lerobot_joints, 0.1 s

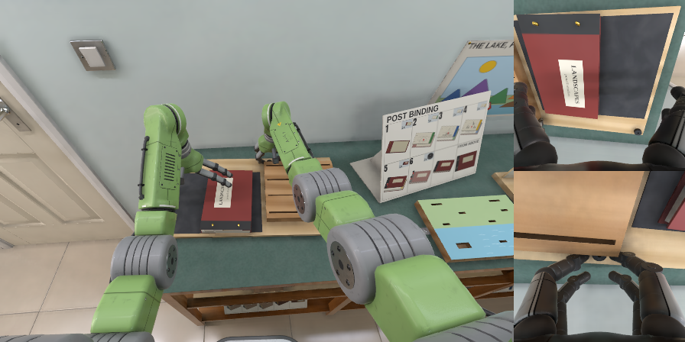R joints -12 62 -10 37 153 88 70, 743 -63 34, 26 4 -97, -11 99 1, 28, tips 19 -22 146, 18 22 147, -18 22 146, -18 -22 146. L joints 0 9 55 51 125 152 28, 567 171 105, 0 -12 -99, 3 99 -12, 126, tips 18 100 128, 18 -101 129, -18 -101 129, -18 101 129. Torso joints 686. Base. Camera 111 -1 728, 63 -2 -78, -2 -100 0
{"right_j1.pos": -11.8, "right_j2.pos": 62.3, "right_j3.pos": -10.1, "right_j4.pos": 36.9, "right_j5.pos": 153.2, "right_j6.pos": 87.8, "right_j7.pos": 69.7, "right_grip.pos": 22, "right_thumb_x.pos": 18.5, "right_thumb_y.pos": -21.7, "right_thumb_z.pos": 146.2, "right_index_x.pos": 18.4, "right_index_y.pos": 21.9, "right_index_z.pos": 146.5, "right_middle_x.pos": -18.4, "right_middle_y.pos": 22.0, "right_middle_z.pos": 146.5, "right_ring_x.pos": -18.4, "right_ring_y.pos": -22.3, "right_ring_z.pos": 146.3, "left_j1.pos": 0.4, "left_j2.pos": 8.6, "left_j3.pos": 55.0, "left_j4.pos": 50.7, "left_j5.pos": 124.6, "left_j6.pos": 151.7, "left_j7.pos": 27.6, "left_grip.pos": 100, "left_thumb_x.pos": 18.3, "left_thumb_y.pos": 100.3, "left_thumb_z.pos": 127.8, "left_index_x.pos": 18.4, "left_index_y.pos": -101.4, "left_index_z.pos": 129.5, "left_middle_x.pos": -18.4, "left_middle_y.pos": -101.4, "left_middle_z.pos": 129.5, "left_ring_x.pos": -18.4, "left_ring_y.pos": 101.4, "left_ring_z.pos": 129.4, "t1.pos": 686.4, "forward.pos": 0.0, "left.pos": 0.0, "turn_left.pos": 0.0}

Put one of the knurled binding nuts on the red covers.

{"right_j1.pos": -11.8, "right_j2.pos": 62.4, "right_j3.pos": -10.2, "right_j4.pos": 36.7, "right_j5.pos": 153.3, "right_j6.pos": 87.6, "right_j7.pos": 69.8, "right_grip.pos": 15, "right_thumb_x.pos": 18.5, "right_thumb_y.pos": -17.7, "right_thumb_z.pos": 146.2, "right_index_x.pos": 18.4, "right_index_y.pos": 16.9, "right_index_z.pos": 146.5, "right_middle_x.pos": -18.4, "right_middle_y.pos": 17.0, "right_middle_z.pos": 146.5, "right_ring_x.pos": -18.4, "right_ring_y.pos": -18.3, "right_ring_z.pos": 146.3, "left_j1.pos": 0.4, "left_j2.pos": 8.7, "left_j3.pos": 54.9, "left_j4.pos": 50.7, "left_j5.pos": 124.6, "left_j6.pos": 151.6, "left_j7.pos": 27.6, "left_grip.pos": 100, "left_thumb_x.pos": 18.3, "left_thumb_y.pos": 89.3, "left_thumb_z.pos": 136.8, "left_index_x.pos": 18.4, "left_index_y.pos": -89.4, "left_index_z.pos": 136.5, "left_middle_x.pos": -18.4, "left_middle_y.pos": -89.4, "left_middle_z.pos": 136.5, "left_ring_x.pos": -18.4, "left_ring_y.pos": 89.4, "left_ring_z.pos": 136.4, "t1.pos": 686.3, "forward.pos": 0.1, "left.pos": 0.1, "turn_left.pos": 0.0}
